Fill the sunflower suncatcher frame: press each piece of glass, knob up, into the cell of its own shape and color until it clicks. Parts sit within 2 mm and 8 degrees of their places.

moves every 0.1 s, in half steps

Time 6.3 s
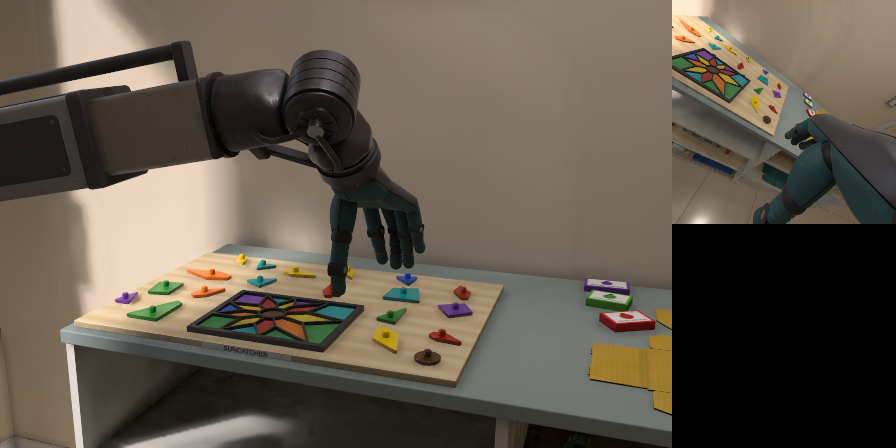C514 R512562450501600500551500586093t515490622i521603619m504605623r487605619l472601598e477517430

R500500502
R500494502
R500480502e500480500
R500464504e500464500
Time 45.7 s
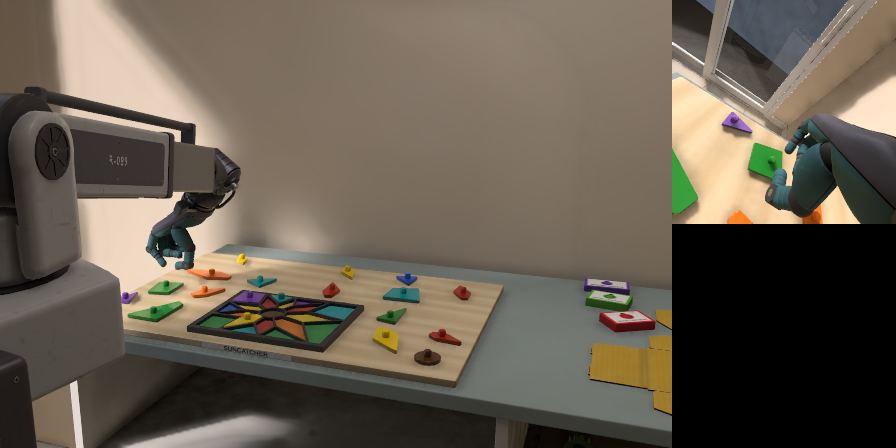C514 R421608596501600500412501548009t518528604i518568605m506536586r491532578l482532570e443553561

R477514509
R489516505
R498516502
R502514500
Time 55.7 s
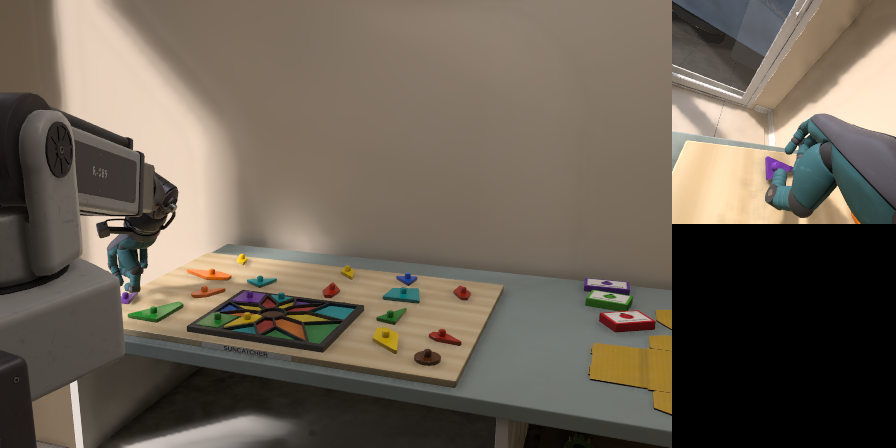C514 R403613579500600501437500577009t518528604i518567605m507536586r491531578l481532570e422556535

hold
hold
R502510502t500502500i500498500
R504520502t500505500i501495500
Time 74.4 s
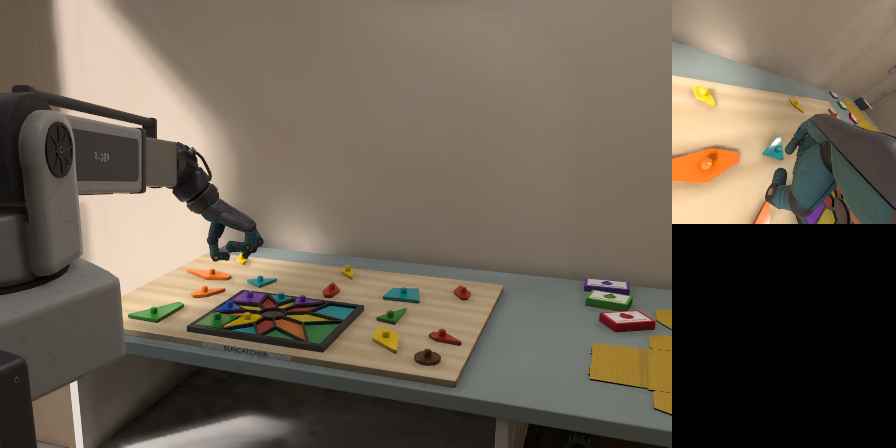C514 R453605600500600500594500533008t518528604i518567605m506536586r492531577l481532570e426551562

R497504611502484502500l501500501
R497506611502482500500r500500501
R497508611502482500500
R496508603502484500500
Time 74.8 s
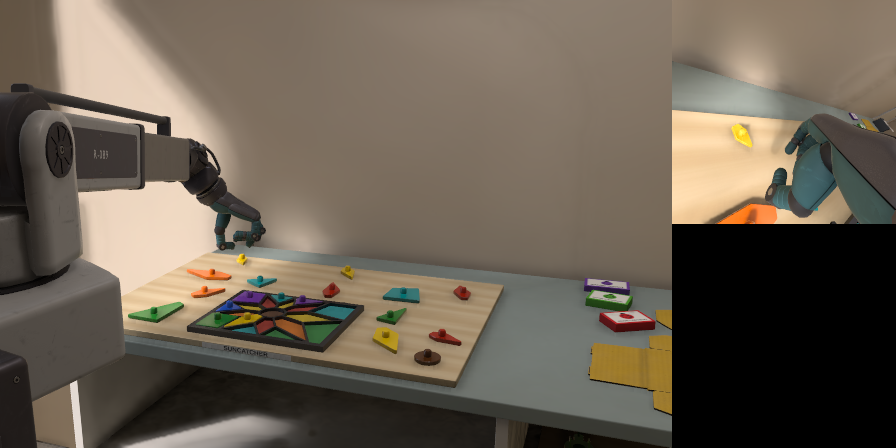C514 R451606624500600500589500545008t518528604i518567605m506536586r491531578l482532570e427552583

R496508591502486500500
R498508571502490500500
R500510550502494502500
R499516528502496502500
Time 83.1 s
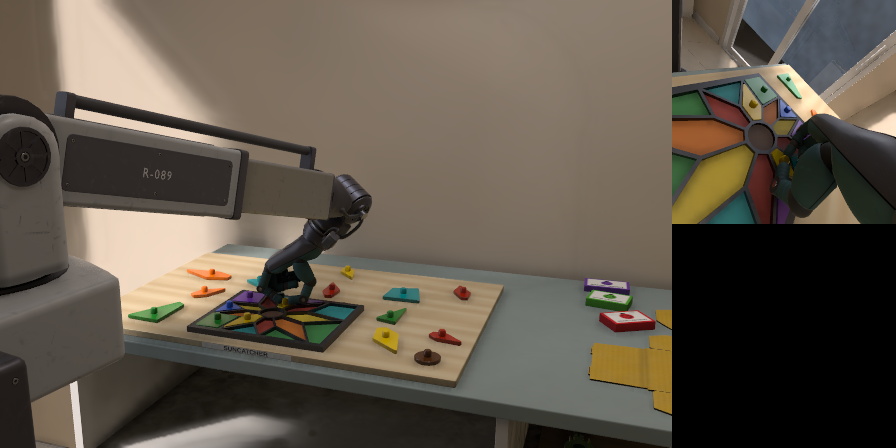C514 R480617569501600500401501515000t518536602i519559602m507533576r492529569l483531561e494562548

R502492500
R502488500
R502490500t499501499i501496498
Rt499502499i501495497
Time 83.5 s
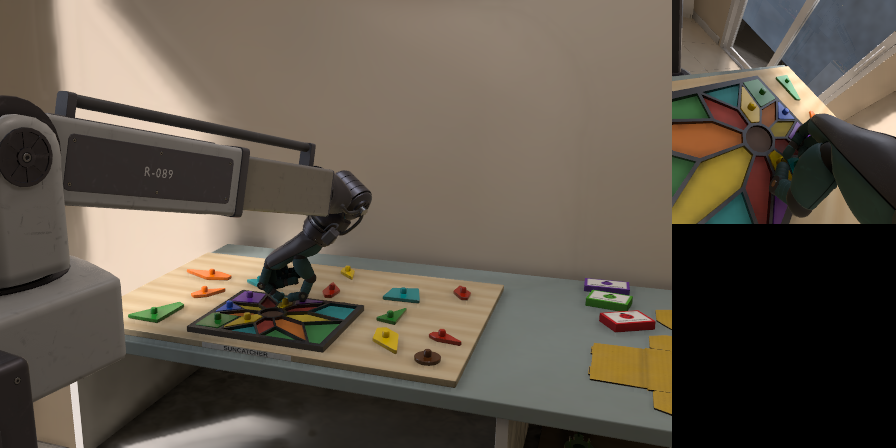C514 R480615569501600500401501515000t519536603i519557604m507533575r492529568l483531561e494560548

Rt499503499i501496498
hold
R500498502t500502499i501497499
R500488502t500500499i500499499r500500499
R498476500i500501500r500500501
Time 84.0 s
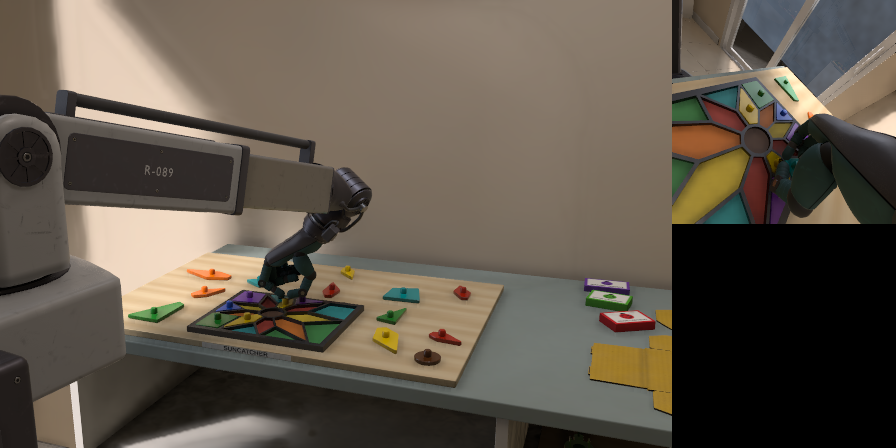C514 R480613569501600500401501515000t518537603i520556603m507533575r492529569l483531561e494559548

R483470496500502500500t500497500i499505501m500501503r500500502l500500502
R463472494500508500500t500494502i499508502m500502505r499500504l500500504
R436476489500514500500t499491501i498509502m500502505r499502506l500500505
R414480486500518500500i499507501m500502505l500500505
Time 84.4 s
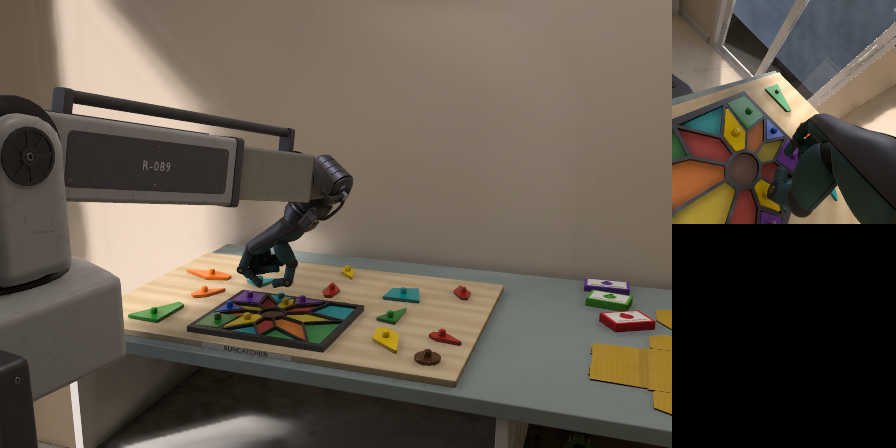C514 R469607567501600500402501522005t517530604i518565605m507535580r492530574l482531565e486553544

R395486484500522500500t500497500r500501503l500500504
R383492483500526502500m500501503r500501503l500501502
R381498481502528502500m500501503l500501502
R381502481502526502500l500501502
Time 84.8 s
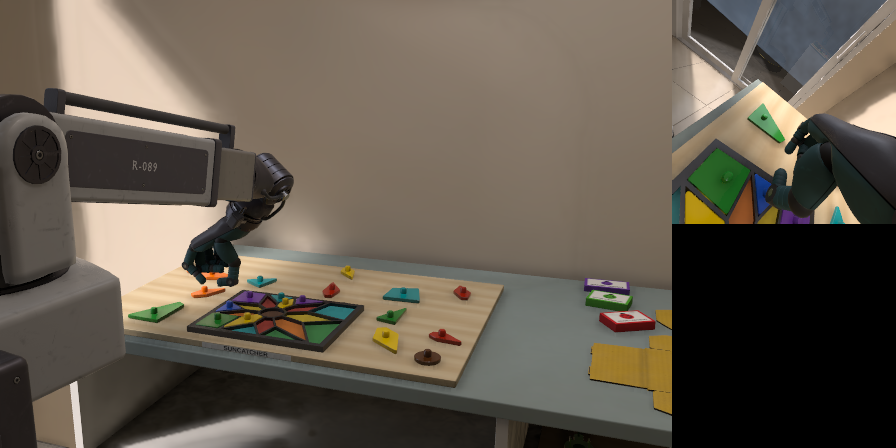C514 R444606564501600501409501540008t518528604i518567605m507536585r492532578l482531568e464551534

R389506482500524502500m499500502l500501503
R404508485500522502500m499500502l500501502
R426508488500518502500
R447512490500512502500m500500501
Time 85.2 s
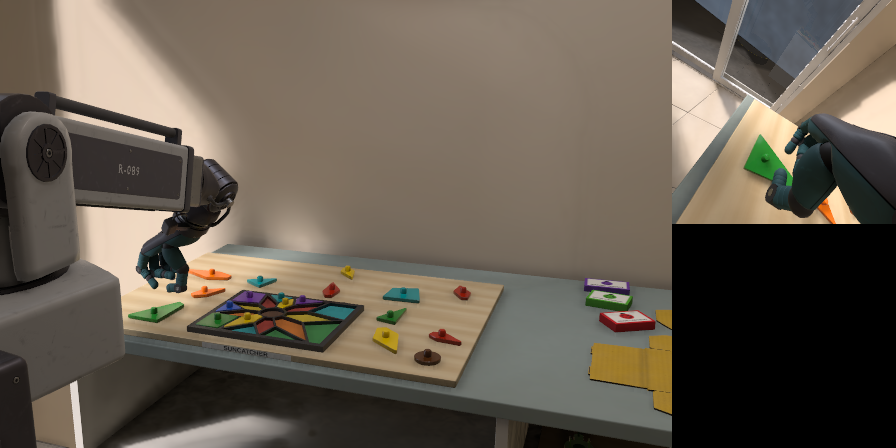C514 R425608561501600500415501553008t518528604i518567605m506536587r492532578l482532570e444551526

R469516495
R486518500502504500500
R496518500
R500516500500500502500
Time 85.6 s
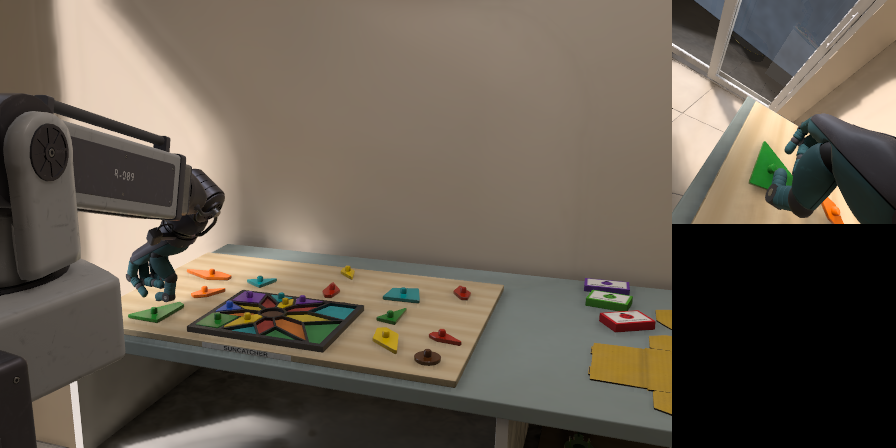C514 R421611560501600501417500556008t518528604i518567605m506536587r492532578l482532570e440554524

R502512500
R504508500
hold
hold
hold
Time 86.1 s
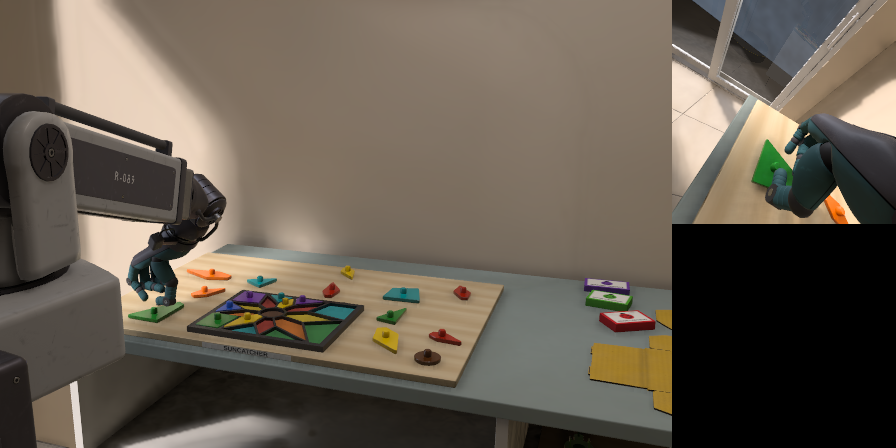C514 R421613560500600501417500555008t518528604i518567605m506536587r492532578l482532570e440556524

R504510500t500504500i500497500
R506522497t500505500i500495500
R506524499
R504518500i501495499
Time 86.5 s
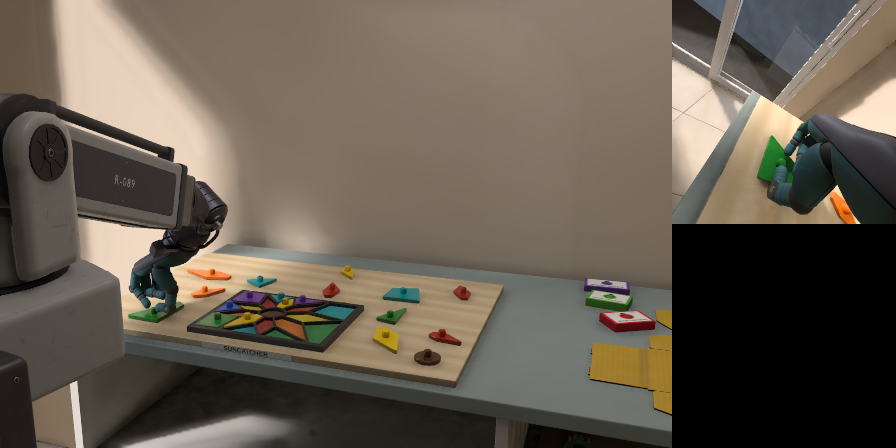C514 R422616560500600501417500555002t518532604i518563605m506536587r492532578l482532570e441559524

R502510500t500502500i501495499
Ri501495499
R502504500t500503500i501496499
Rt500499500i500499500
Rt500501499i500498499m500499497r500499497l501500498
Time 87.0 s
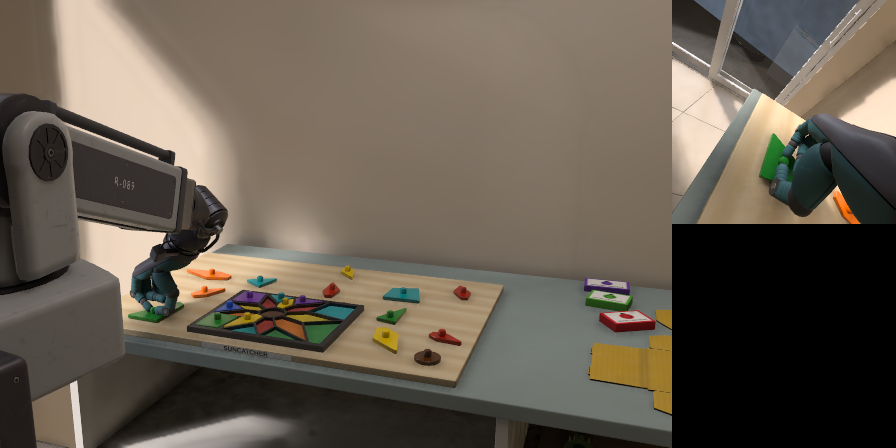C514 R422618560500600501417500555000t518534604i519558604m506536587r492532578l482532570e441560524

Rm500498496r500499496l501499496
Rt500503499i500497499m500498496r500499496
Rm500498496r500499496l501499496
R502500502m501498496r500499496l501500497
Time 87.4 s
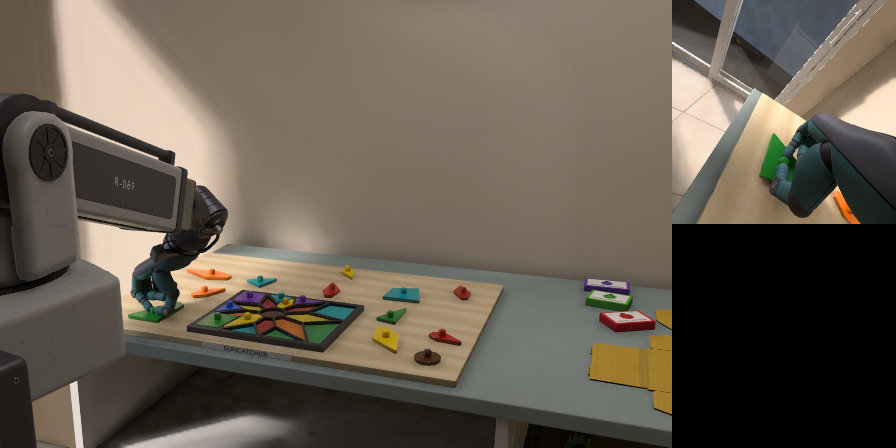C514 R422618560500600501417500555000t518535604i519558603m506534582r492530574l483531565e441560524

R502498502m501499496r500499496l501500497
R502492500m500499496r500499496l501500497
R502486500i501496498m500500497r500499496
R502484500
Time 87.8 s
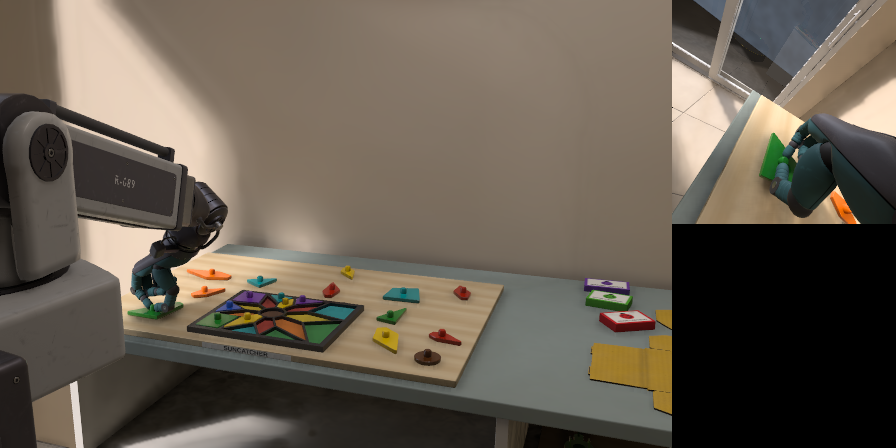C514 R422616560500600501417500555000t518535604i519558604m507533577r492529570l483531562e441559524

R502488502m500500498r500500497
R502492502
hold
hold
hold
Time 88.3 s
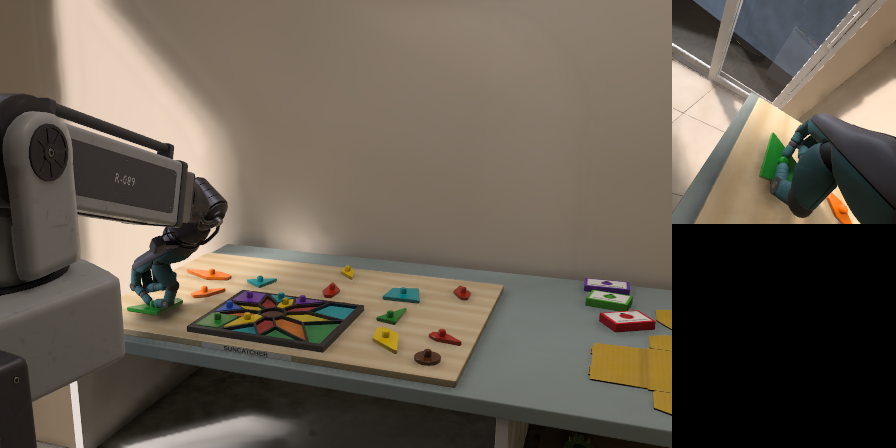C514 R422614560500600501417500555000t518535604i519558604m507533576r492529569l483531561e441557524

R506490499500504500500
R510478499500508500500
R520474498500518500500
R534474502500530500500
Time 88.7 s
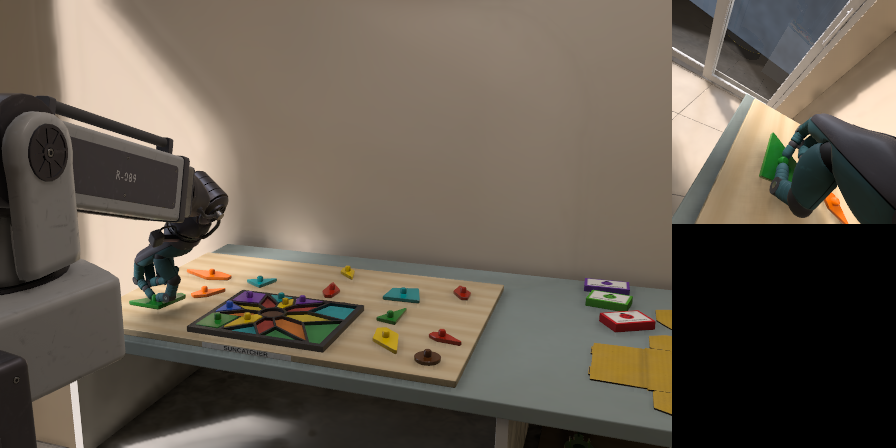C514 R424611559501600501421500561000t518535604i519558604m507533576r492529569l483531561e441554522

R554476514500542500500
R569480526500552500500
R580486531500560500500
R584490529500564500500
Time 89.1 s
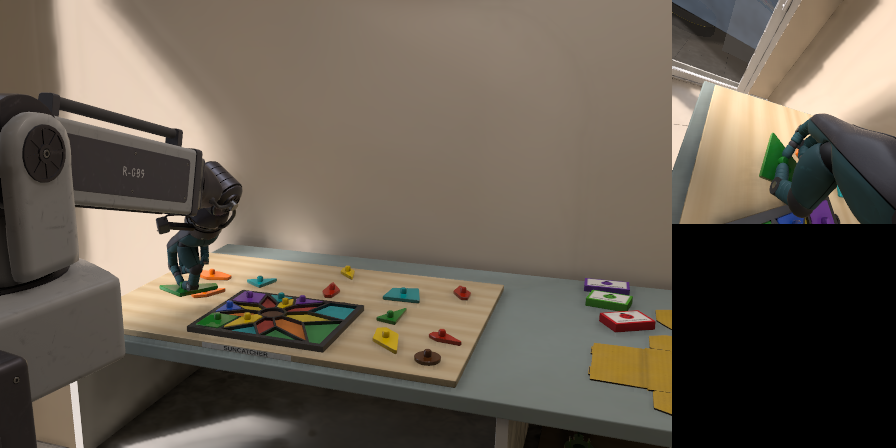C514 R437606564500600500448500586000t518535604i519558604m507533576r492529569l483531561e447551519

R583494525500566500500
R583494519500566498500
R582496513500566498500
R577498507500566498500
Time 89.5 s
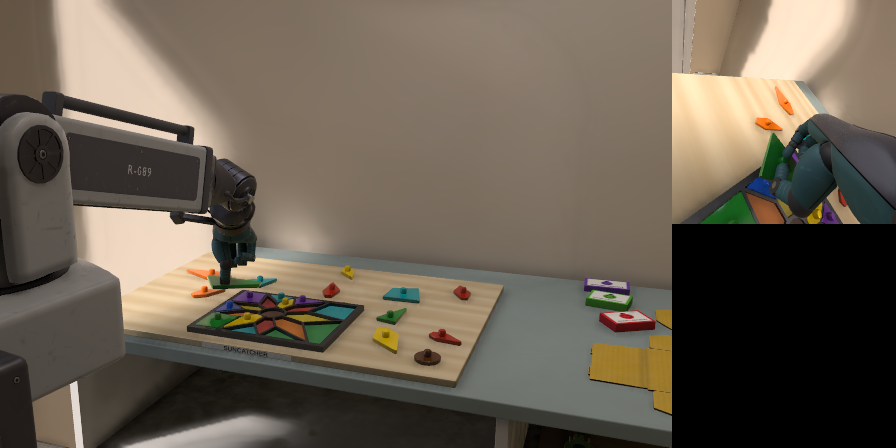C514 R455605568499600500494500600000t518535604i519558604m507533576r492529569l483531561e451550517

R574498500500566498500
R572498492500566498500
R569500486500566498500
R564502481500566498500
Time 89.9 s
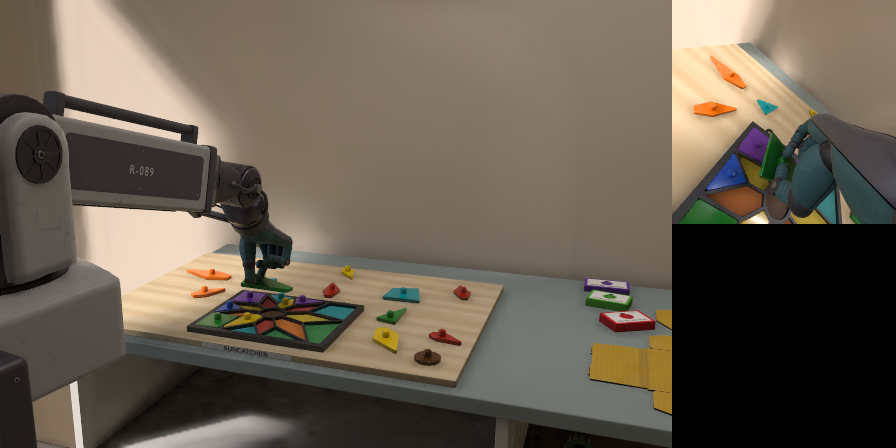C514 R468605567499600500536500593000t518535604i519558604m507533576r492529569l483531561e453549517

R559504471500566498500
R556504463498566498500
R556506457498566498500
R553506452498566496500
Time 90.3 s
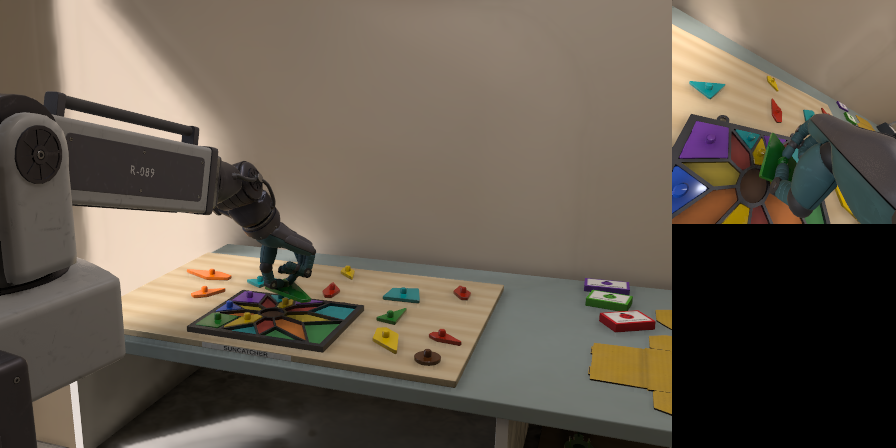C514 R482605559499600501580500561000t518535604i519558604m507533576r492529569l483531561e453550516

R548506444498566498500
R545508438498566498500
R539508437498562498500
R534506442498554498500
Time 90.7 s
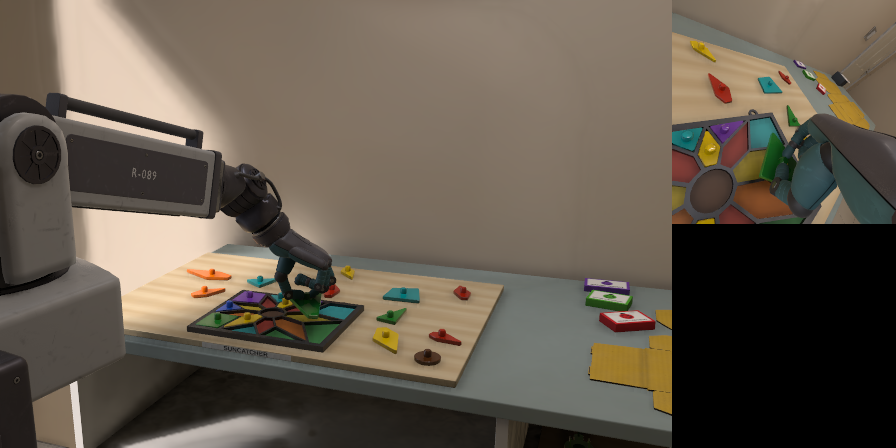C514 R491607546500600502598500517000t518535604i519558604m507533576r492529569l483531561e455551515

R527506459498542498500
R524506477498532500500
R517508488496520500500
R509512495498510500500
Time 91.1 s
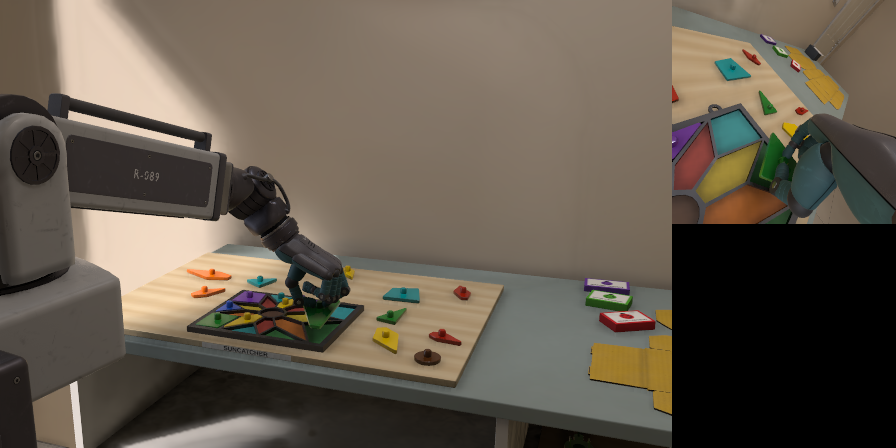C514 R496608540500600501600500493000t518535604i519558604m507533576r492529569l483531561e458552516

R504514500
R502514500
R500512502498500500500
R500508502
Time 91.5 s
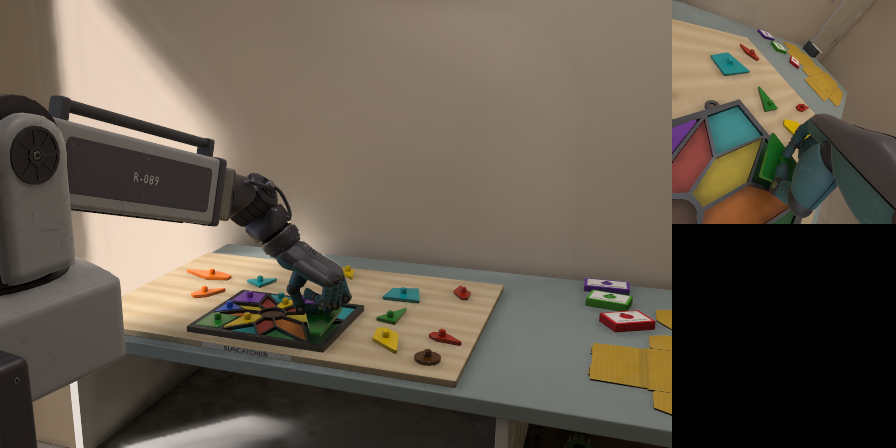C514 R497611540500600501600500491000t518535604i519558604m507533576r492529569l483531561e458554516

R502504500
hold
hold
hold
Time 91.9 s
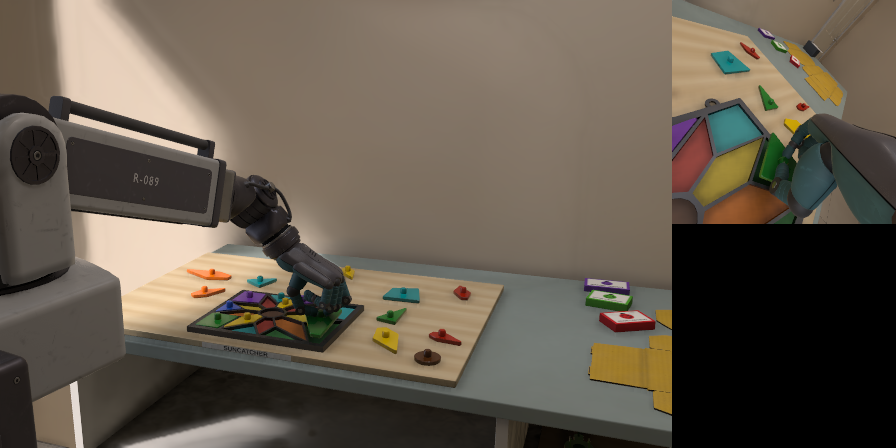C514 R497612540500600500600500491000t518535604i519558604m507533576r492529569l483531561e458555516

R500506502500498498500
R500512500
R500514500
R502512500
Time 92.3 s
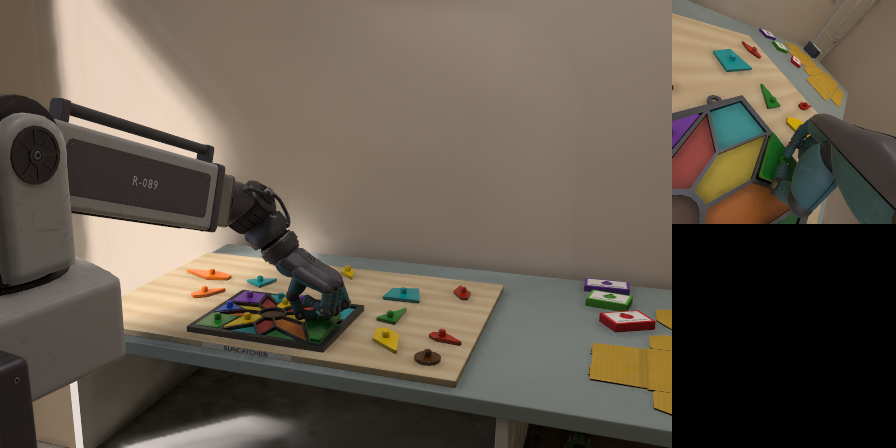C514 R496614540501600500600499492000t518535604i519558604m507533576r492529569l483531561e457557516

R502512500
R502512500
R502514502
R502516502
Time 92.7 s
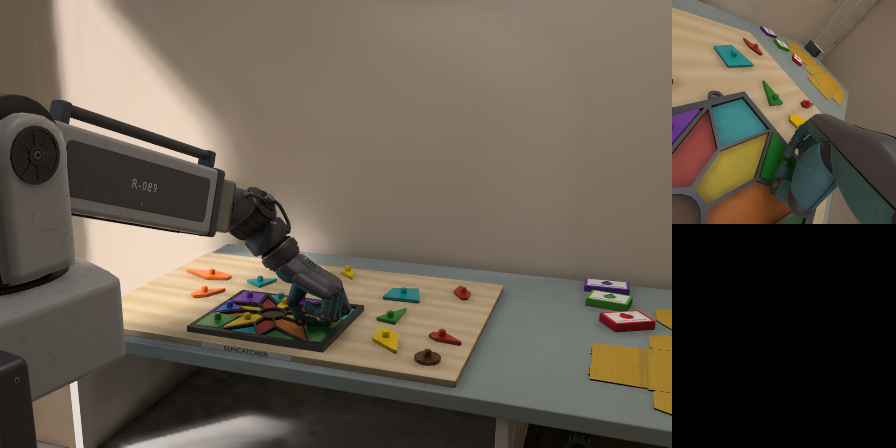C514 R497616540501600500600499492000t518535604i519558604m507533576r492529569l483531561e458559516

R500518500
R502524500
R502522500
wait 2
R502510500
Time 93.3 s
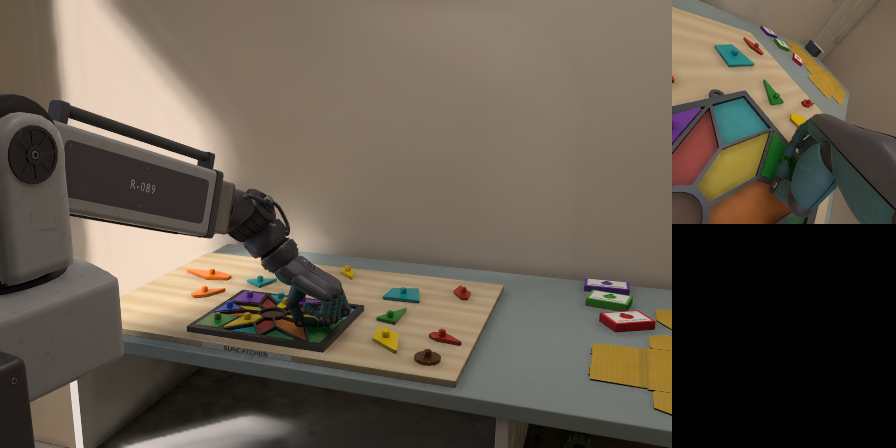C514 R496617540501600501600499492000t518536602i519558602m507533576r492529569l483531561e458560517

R502498500
R502492500
R502486500
R502488500
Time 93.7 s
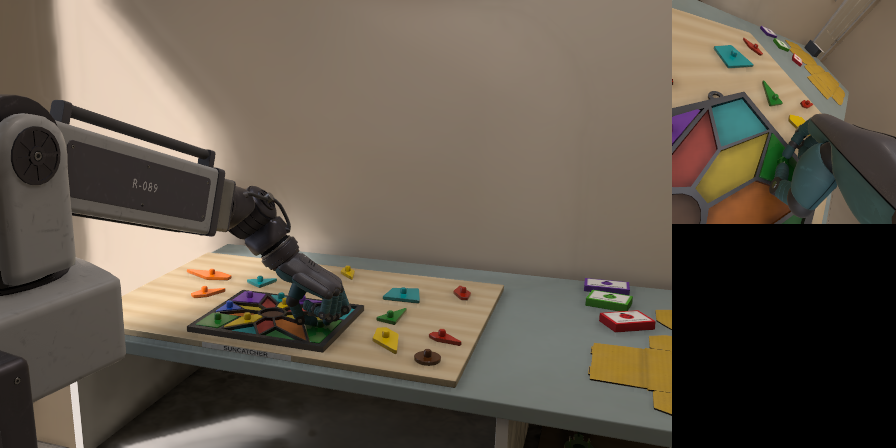C514 R496615540501600500600499492000t518536604i519557603m507533576r492529569l483531561e457558516

Rt500503498i500496498
R502500502
Rt500503498
R502498502t500502499
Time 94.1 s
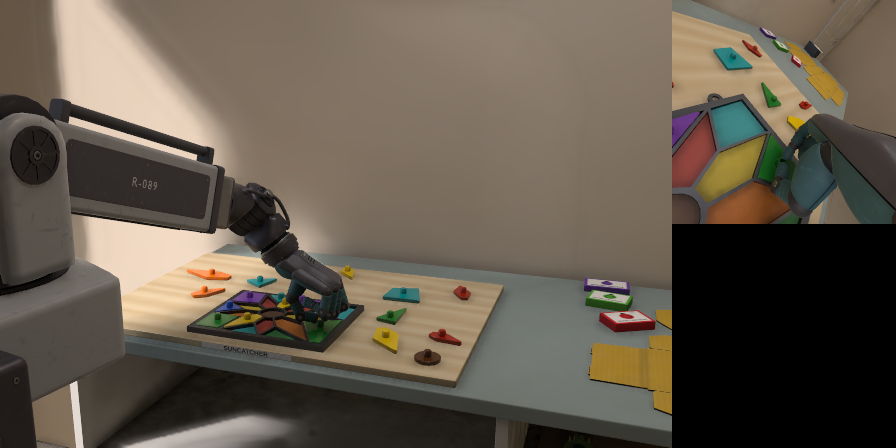C514 R496614540501600500600499492000t518537604i519555602m507533576r492529569l483531561e457557516

R502488502t500501500i500499500r500500499
R506478499t500499500i500501500r500500501
R518474498500506500500t500495501i499506502m500501503r500500503l500500502
R534474496500514500500t500492501i498509502m500502507r499502504
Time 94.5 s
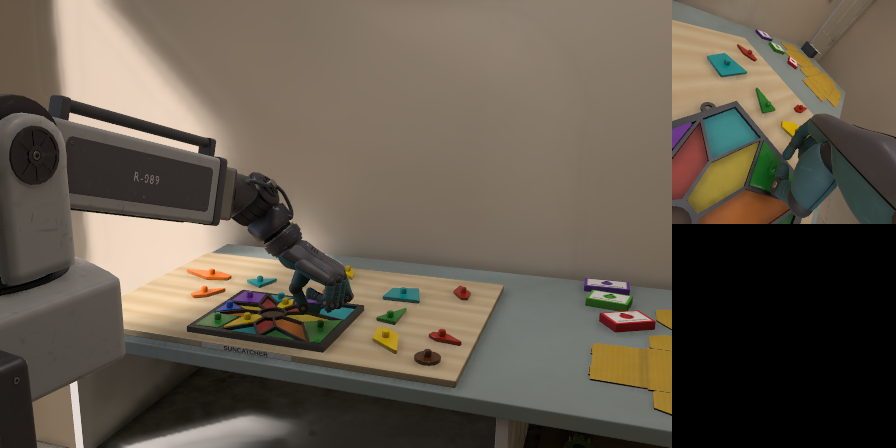C514 R499609539501600500599499489000t518535604i519558603m507533577r492529571l483531562e458554516

R558478493500524500500t500491500i498511502m500502507r499502505l500500505
R577484491500532500500m499502507r499502504l500500505
R593490489500538500500t500498500i499504501m499501503
R601496486500540500500m500501503r500500502
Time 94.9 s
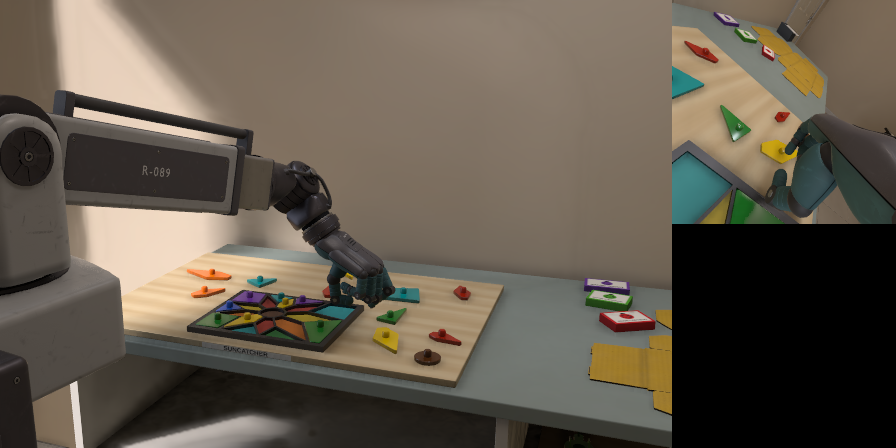C514 R513606537500600501595500469008t518527604i518567605m506535585r491532576l483530567e472551521

R605500486500542500500m500501502l500501502
R605502486500542500500r500500501l500501502
R597506487500540498500r500500501l500501502
R585508490500536498500l500501502
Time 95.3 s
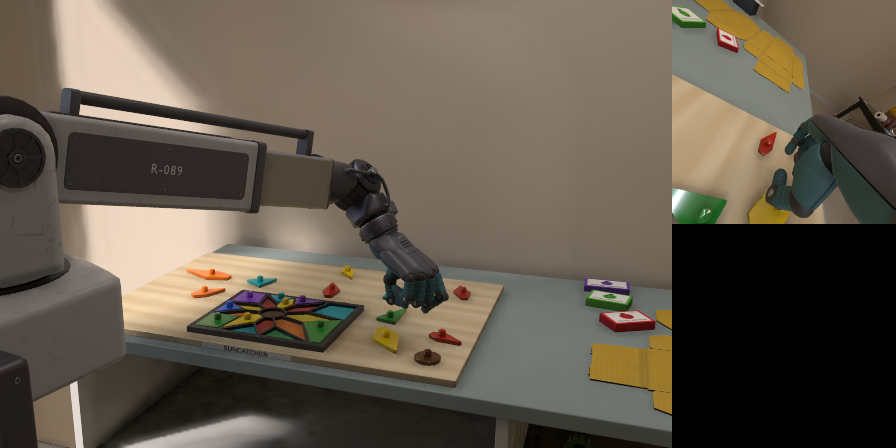C514 R535607534500600501581501441009t518528604i518567605m506536586r491532577l482531568e495552528

R568508492498528498500l500501502
R550510494498518500500l500501502
R530514497500510500500
R514518498500506500500
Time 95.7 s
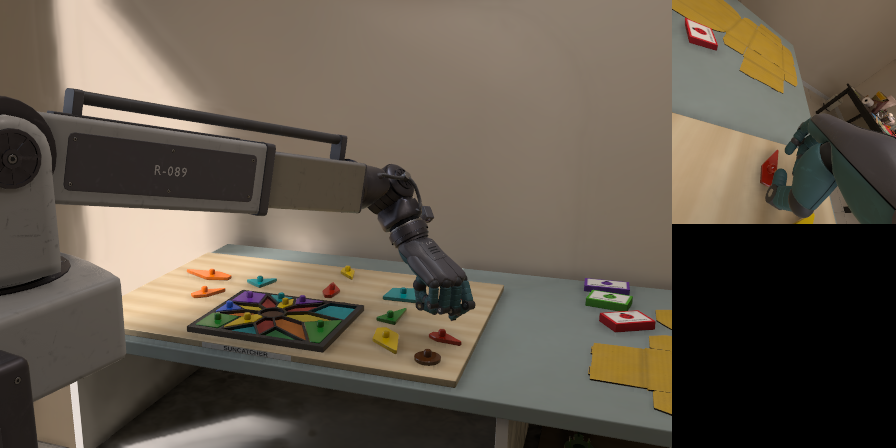C514 R547609533500600501571501429009t518528604i518567605m506536586r491532578l482532570e507554531

R504518500
R502516500
R500512500
R500508500
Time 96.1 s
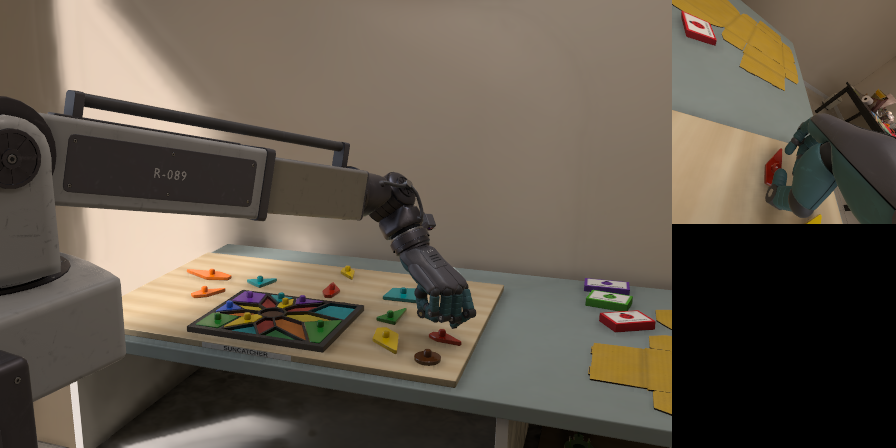C514 R547612532500600500570500429009t517528604i518567605m506536586r491532578l482532570e508557531

hold
hold
hold
R498510502500500498500t500504500i501496500
R498522504t500505499i501495499
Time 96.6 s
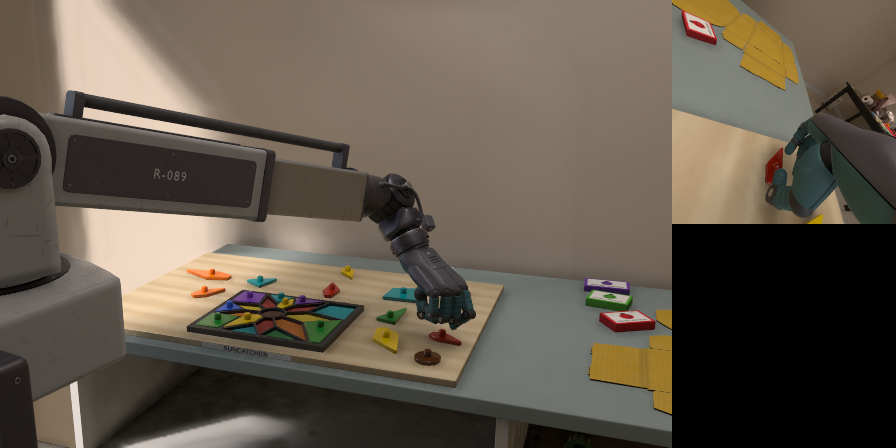C514 R547613533501600500570500429007t517529604i518566605m506536586r491532578l482532570e507559531

R498524502t500505500i501495499
R500520500i500495499
R500512500i500495499
Rt500502500i501495499
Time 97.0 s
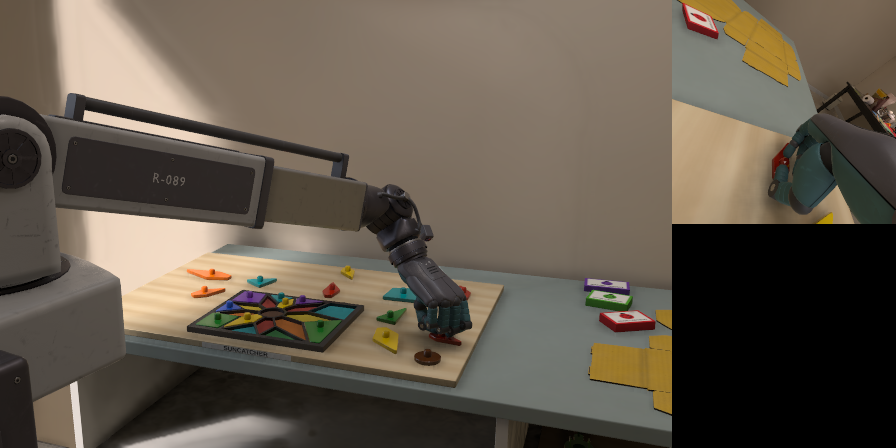C514 R546617533501600500570499429000t517533604i519559604m506536586r491532578l482532570e507562531

R500504502t500497500i501496499
Rt500500499i500499499m500500499r500499499
Rt500502499i500498499m500498496r500499496l501499497
Ri500499499l501499496
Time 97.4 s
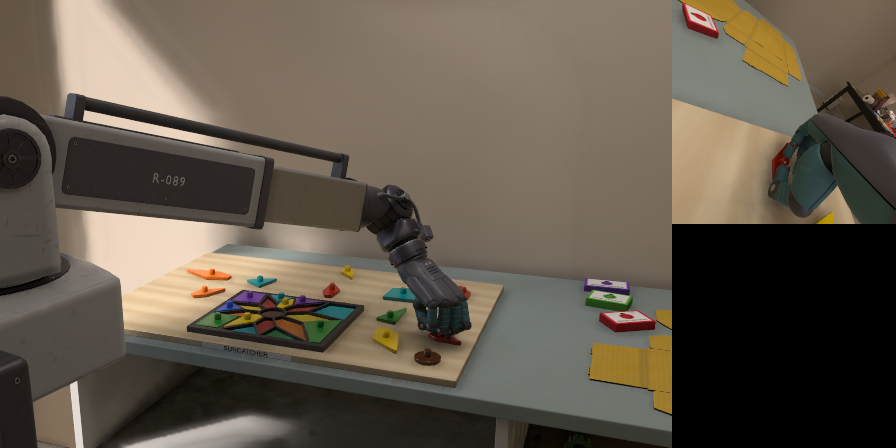C514 R546617533501600500570500429000t517533603i519558603m506536585r491531578l482532569e507562532

Rt500503499i500498499m500498496r500499496
Rm500498496r500499496l501499496
R500500500m500498496r500499496
R502498500
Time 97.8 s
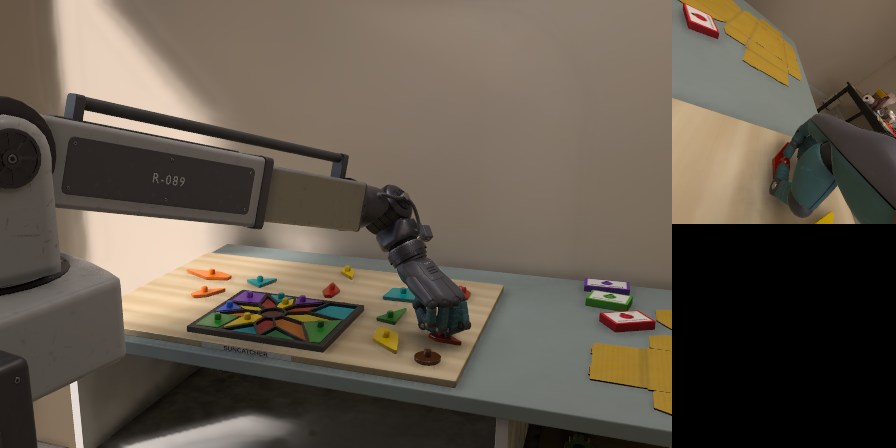C514 R546617533501600500570499429000t517535603i519558603m506533581r492530573l483531565e507562532

R502492500t500501499m500500497r500499496l501501498
R500486502l501501499
R500486502m500501499
R500488500r500500499l500500501
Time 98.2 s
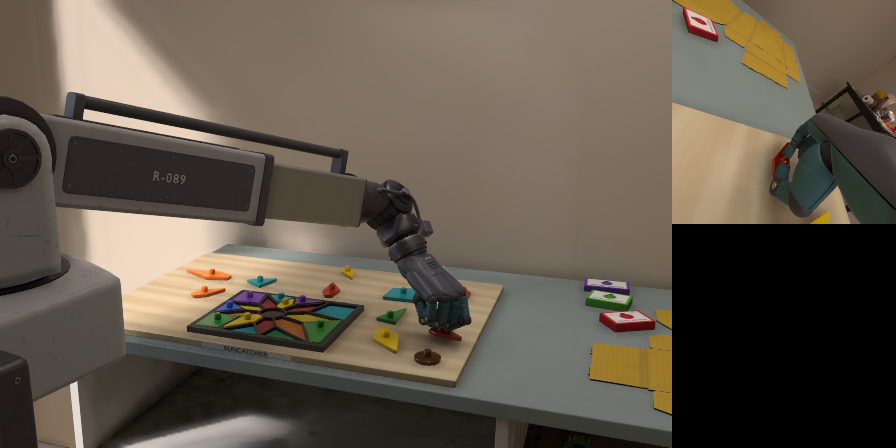C514 R546615533501600500570500429000t518535603i519558603m507533577r492529570l483531562e507560532

hold
hold
hold
R498490502500496500500
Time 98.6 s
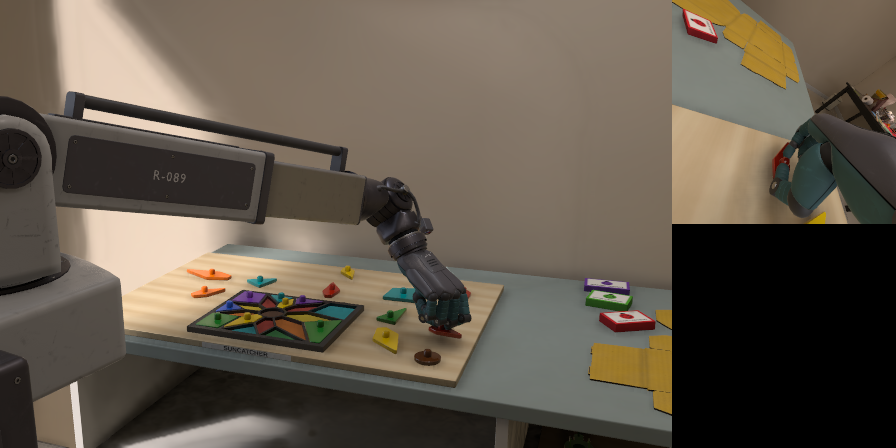C514 R546614533501600500570500429000t518535603i519558603m507533577r492529570l483531562e507559531

R493478505500492500500
R481474510500482500500
R470474518500470500500
R454476523500456500500
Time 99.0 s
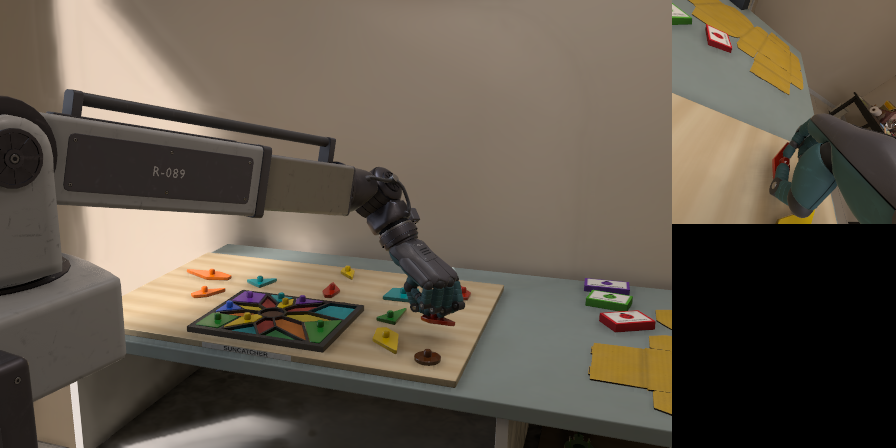C514 R542609535501600500579499439000t518535603i519558603m507533577r492529570l482531562e501555530

R443478529500446500500
R435484534500438500500
R433490534500436500500
R431494534500434500500
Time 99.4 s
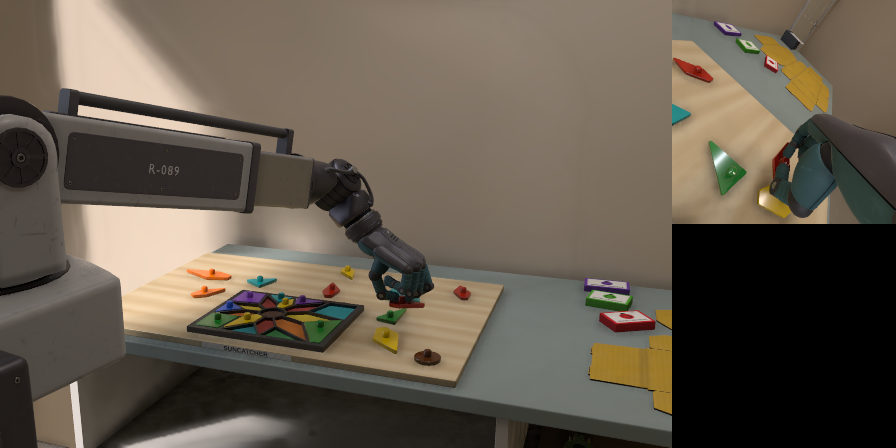C514 R529605542501600500598499478000t518535603i519558603m507533577r492529570l482531562e485551524

R431496534500432502500
R432498536500434502500
R432498536502434502500i501496498m500500499r500500498
R432500536502434502500l501500500
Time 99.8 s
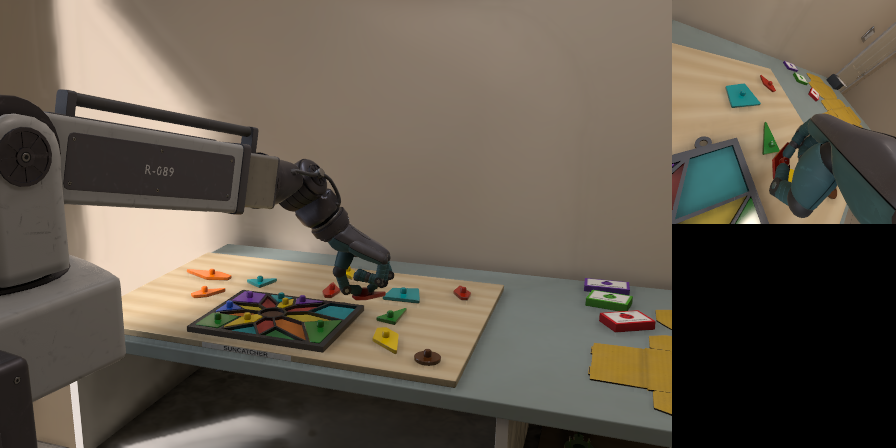C514 R515605548501600500598499521000t518535603i519558603m507533577r492529570l482531562e473550518

R433500534502434502500r500500497
R433502534500432502500m500500499
R432504536500432502500
R432504536502434502500
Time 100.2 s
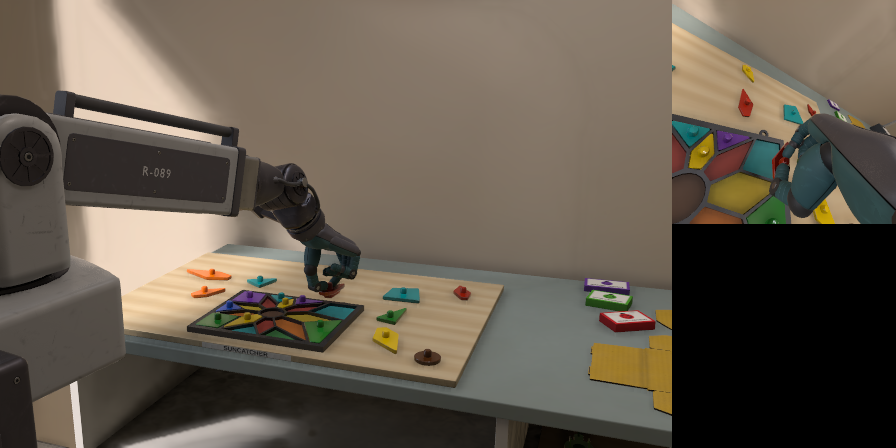C514 R498605557502600499571499570000t518535604i519558603m507534576r492529569l483531561e467550514

R432506536502434502500
R432508536500432502500
R434508536500434504500
R437508533500438504500
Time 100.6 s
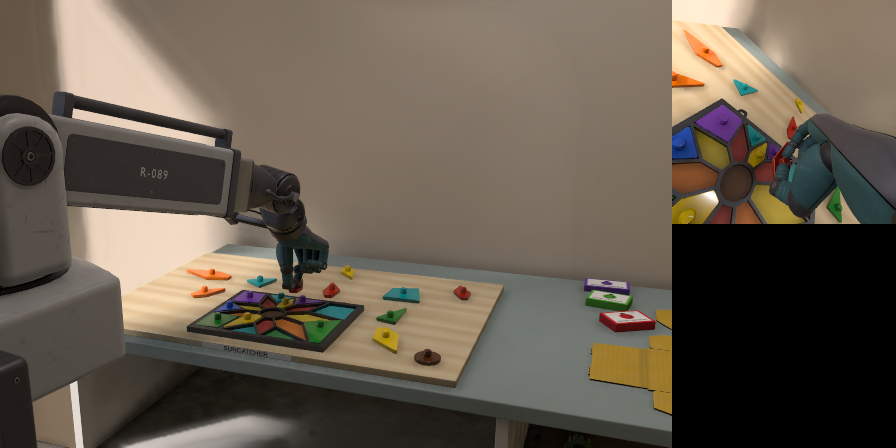C514 R483606564502600500530500596000t518535604i519558603m507534576r492529569l483531561e465551515

R445508530500444502500
R458506523500456502500
R470506518500470504500
R481510512500482504500
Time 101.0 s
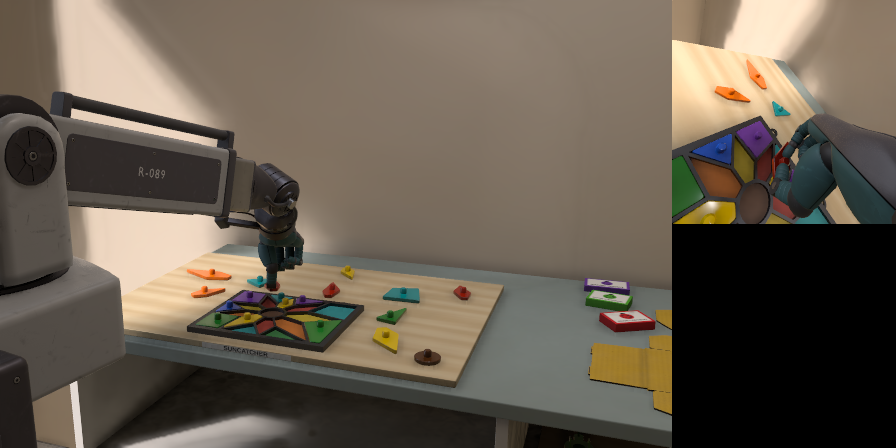C514 R474607569502600500497500600000t518535604i519558603m507534576r492529569l483531561e465552520

R493514507500490502500t501501499i500497499
R498516502500496502500m500500501r500500499
R500514500l501500502
R502510500m500500502r499500500
